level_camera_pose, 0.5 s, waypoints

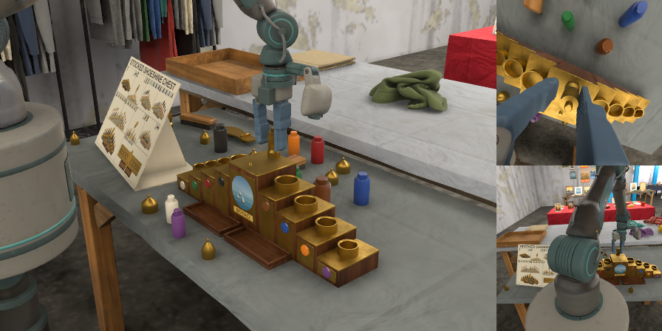R 53 433 1171, 0 100 0, 70 0 -71, 36. Base. Camera 1340, -1 38 92, 100 3 0
R513608543500600500570500429036 B500500500

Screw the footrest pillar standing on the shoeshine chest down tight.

R514608547500600500592500538036
